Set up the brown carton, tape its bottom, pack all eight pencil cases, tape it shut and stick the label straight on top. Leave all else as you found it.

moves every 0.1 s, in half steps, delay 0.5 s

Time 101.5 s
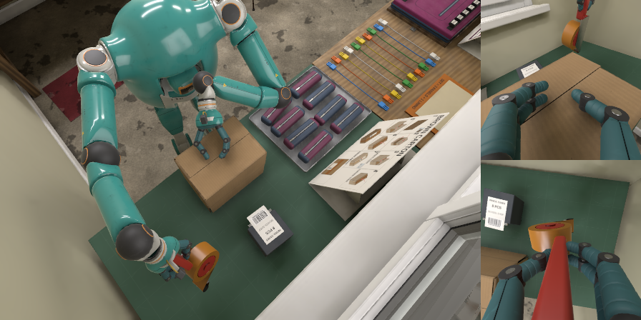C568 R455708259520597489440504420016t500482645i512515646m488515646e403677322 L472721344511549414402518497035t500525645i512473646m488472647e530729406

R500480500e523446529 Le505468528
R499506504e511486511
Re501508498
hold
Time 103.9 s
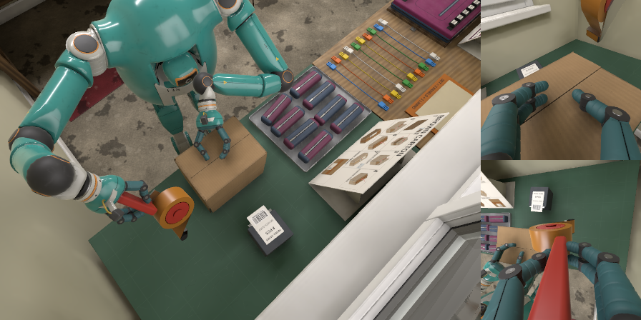C568 R434674292538592500436526428016t500482645i512515646m488515646e364665327 L473722343512548413402517496036t500526645i512473646m488472647e533720417

R590486557508500500500
R594490558508500502500
R595492556508500502500
R592492558508498502500
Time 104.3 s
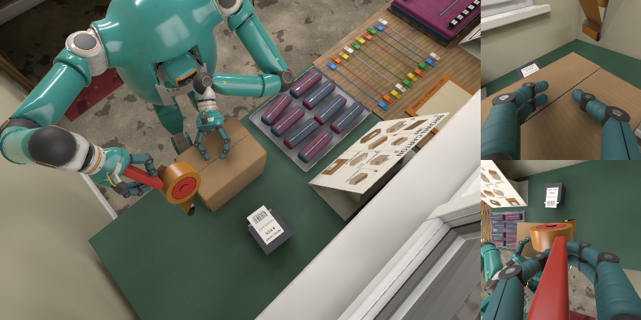C568 R439667304540591505435532431016t500482645i512515646m488515646e362657328 L473722343512548413402517496036t500526645i512473646m488472647e533720417

R590492559508500500500
R589494563506500500500
R585496568505500497500
R581500571505498497500
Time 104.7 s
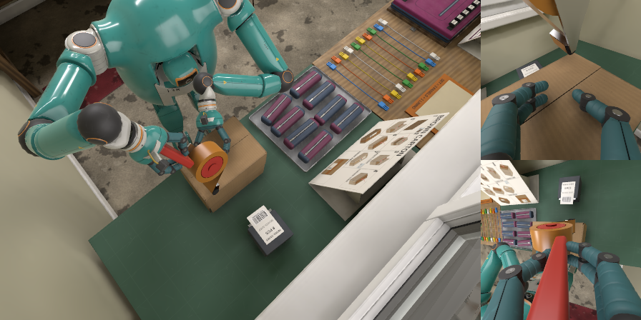C568 R460665319537592511434535433016t500482645i512515646m488515646e377655326 L473722343512548413402517496036t500526645i512473646m488472647e533720417

R578500574503498495500
R570500580e555486521
R560498586
R545498595500500500500
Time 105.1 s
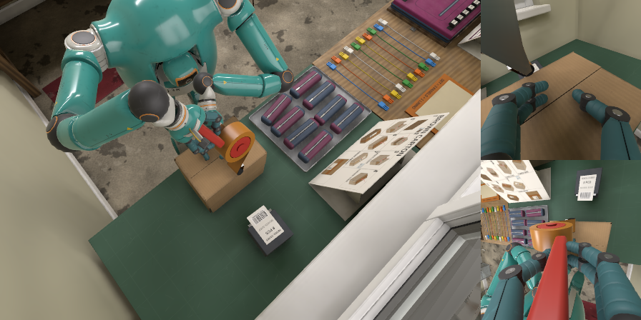C568 R480664333536592515434537435016t500482645i512515646m488515646e395652328 L473722343512548413402517496036t500526645i512473646m488472647e533720417

R534498598499502502500m500487496
R519498567499502502500
R508498525500500500500
hold
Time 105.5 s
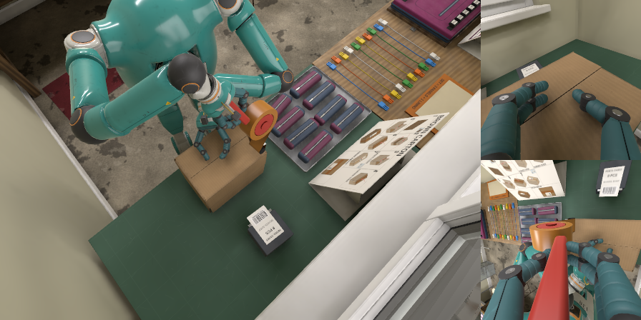C568 R495665350537591517435539435016t500482645i512515646m488515646e409650333 L473721343512548413402517496036t500526645i512473646m488472647e533720417

hold
hold
hold
R501498496
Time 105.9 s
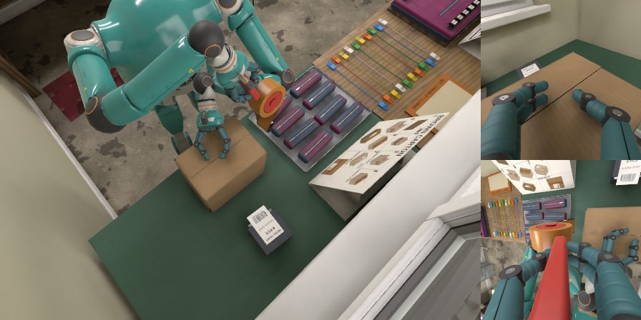C568 R501664367536592516434537435016t500482645i512515646m488515646e419647338 L473721343512548413402517496036t500526645i512473646m488472647e533720417

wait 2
R512528518495502511500
R521558539487506526500
R526570550486506531500
R525564546486506531500e564482554
R522550525486504531500e558468561
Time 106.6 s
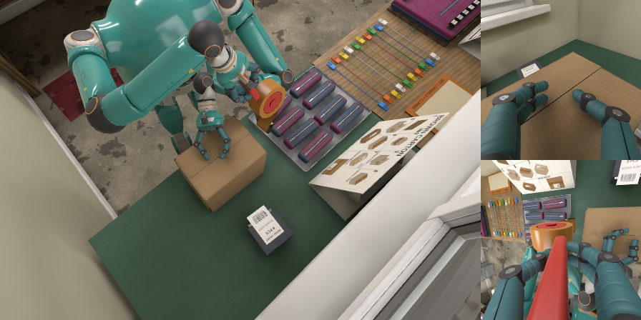C568 R501664367536592516434537435016t500482645i512515646m488515646e419647338 L473721343512548413402517496036t500526645i512473646m488472647e533720417

R520534503486504531500e553470564
R519524492486504531500e552474570
R517518490486504529500e551478573
R510508492482504528500e549480579
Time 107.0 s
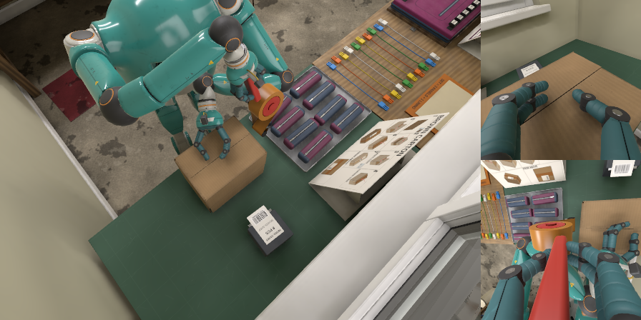C568 R504675373521597508427521435016t500482645i512515646m488515646e428647344 L473721343512548413402517496036t500526645i512473646m488472647e533720417

R505502497478502527500t500519492m500485494e546484585
R501498498474502528500
R497496495474502528500t500524490i500490495m500490496e544508590
R489484489485502519500i500493497m500494498e521492555
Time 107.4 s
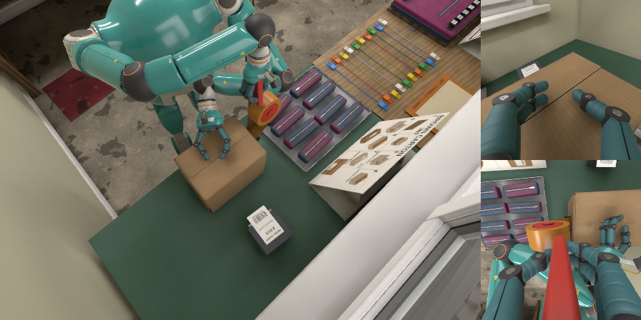C568 R508684376496600497423495436016t500482644i512515646m488516647e440641358 L473721343512548413402517496036t500526645i512473646m488472647e533720417

R482470483495502505500t500531487e493468511
R475462477498500499500t500534485i500494498m500494498e480458491
R475466477498500501500t500535484i500493497m500493497e479464492 Le499506502
R477466479499500502500m500494497e481466495
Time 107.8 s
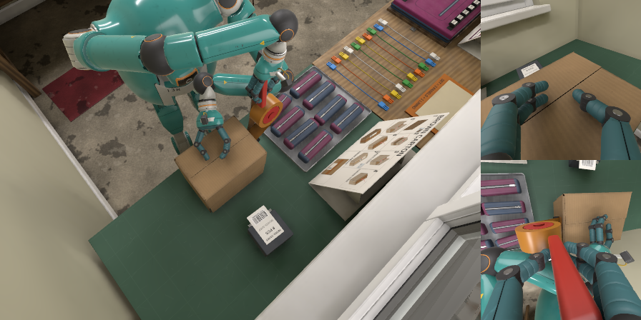C568 R510684376478596484425473440018t500476646i512511645m488511646e450638375 L473721343512548413402517496036t500527645i512473646m488473647e533720417

R477468477499500502500e482474491
R475462477500500500500e478474490 Le499504502
R475472477504500499500
R476476475508498492500
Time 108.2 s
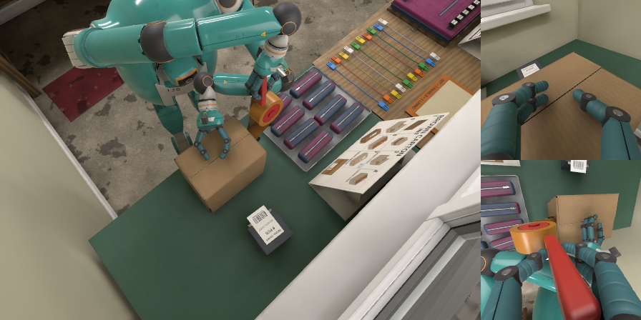C568 R509680375476595482425470441019t500473647i512509644m488510645e448633378 L473721343511548413402517497036t500527645i512473646m488473647e533719418

R478474475514498485500t500535484i500493498
R479482476519498482500t500534483i500491497m500491497
R483482479519498482500t500529485i500487495m500487495
R491486487512498487500t500523488i500483493m500483493
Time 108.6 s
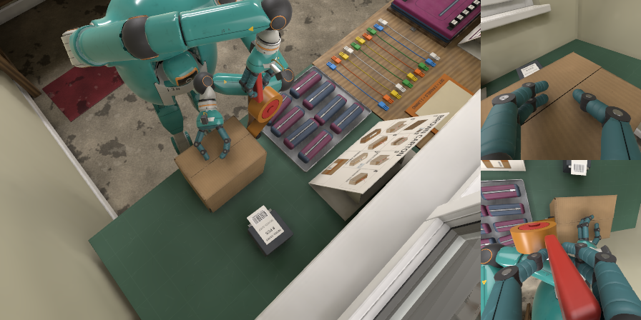C568 R505672372483598488424479439019t500474646i512509644m488510645e441625374 L473721343511548413402517497036t500527645i512473646m488473647e533719418

R499492496505500495500t500521490i500483493m500483494
Rt500519490i500484493m500484494
Ri500485494
R499498496t500519491i500486495m500486495
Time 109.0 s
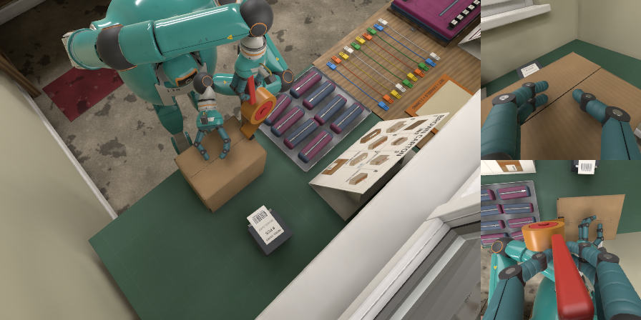C568 R501667368495600499423496436016t500483644i512516646m488517647e431622362 L473721343512548413402517496036t500526645i512473646m488472647e533720417

R486498482506500491500
R475498471513500481500
R466498464516500477500e424504443
R467500467516498479500e426506451
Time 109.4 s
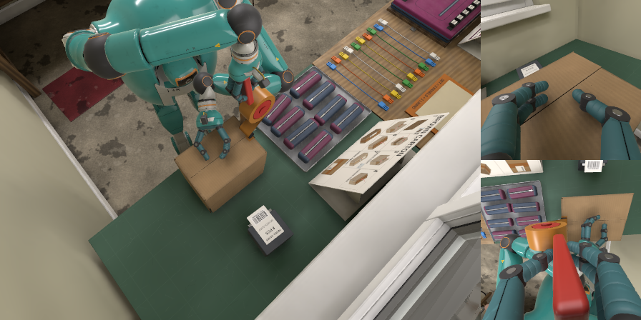C568 R500665366501600505423504436016t500483644i512516646m488517647e427622358 L473721343512548413402517496036t500526645i512473646m488472647e533720417

R472504472512498487500e444512462
R476512475506500493500
R477512477501500498500
R479516478499500502500 L504526501
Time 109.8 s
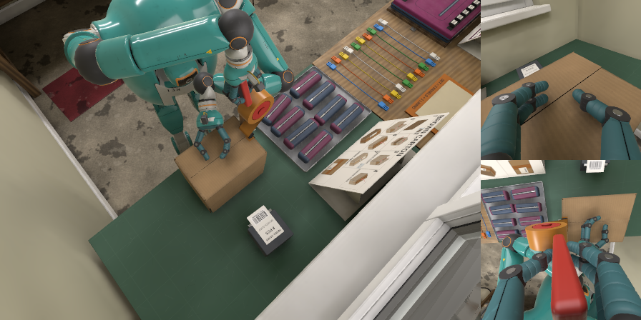C568 R497665364507599509424511436016t500483645i512516646m488516647e420622353 L473721343511548413402517496036t500527645i512473646m488473647e533720417

R487508486 L504504501509500496500
R498506493499500502500 L498484506513504499500
R502504499 L465478524525510507500
L428482545537514516500t500501500i500499500e448492447
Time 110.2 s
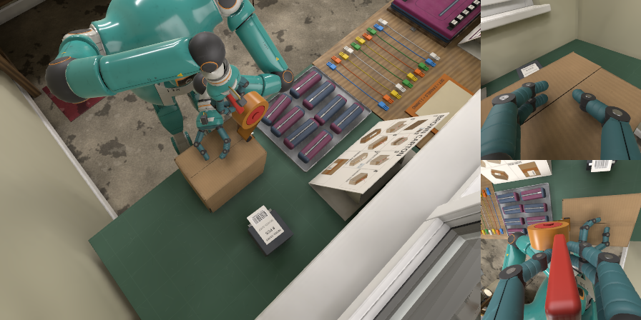C568 R490666358517597517426524437016t500482645i512516646m488516647e408624344 L473721343512548413402517496036t500526645i512473646m488472647e533719417

L413494554542514519500e435498448
L421504547540514519500t500501500
L453518529526508513500
R502504501 L485532510
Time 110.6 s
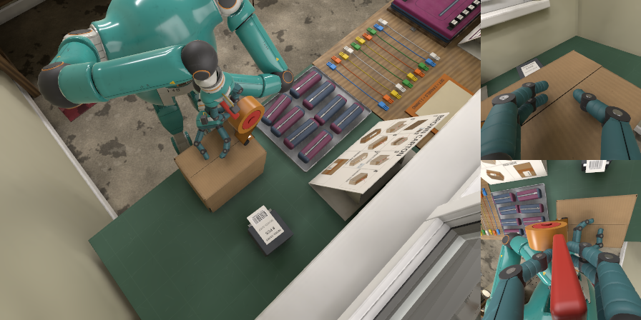C568 R487668355517597516426523437016t500483645i512516646m488516647e405625342 L473721344512551415402518497037t500527645i512473646m488472647e532719416

L499526502502500501500
L500524500m500499501
Lm500497502
Lm500496503
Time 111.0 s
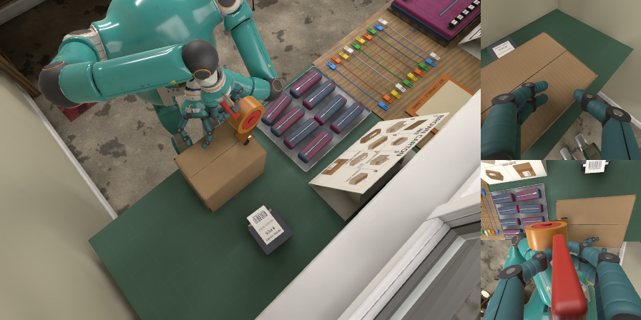C568 R487668355516597516426523437016t500483645i512516646m488516647e405625343 L458718353496572431401505510039t500528645i512472646m488472647e520718406

R499504496 Lm500495503
R484502483 Lm500494504
R466502470
R455502459 Lm500493505
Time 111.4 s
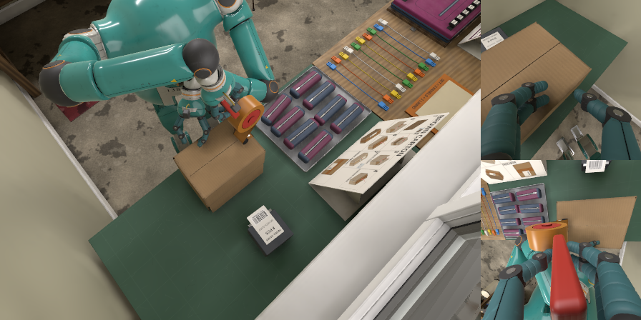C568 R487668355516597516426522437016t500483645i512516646m488516646e405625343 L454720356493576435401501513038t500529645i512472646m488475644e518720406

R448500455 Lm500492505
R446500453e449500489 Lm500492505
R446500453 Lm500492505
R446498453 Lm500491504
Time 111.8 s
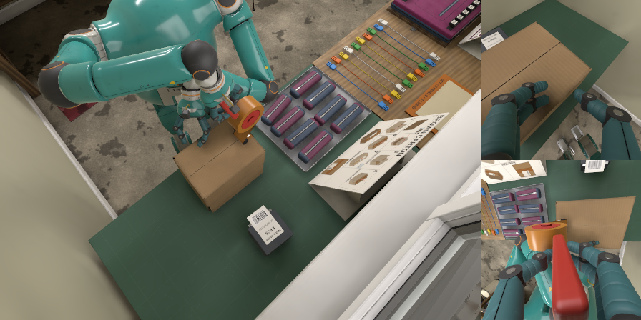C568 R486668354516597516426522437016t500483645i512516646m488516647e404625342 L454720356493576435401502513038t500529645i512472646m488475644e518720406

R447500451499500502500 Lm500491504
R447500451 Lm500491504
R448500453
R446500455 Lm500491504
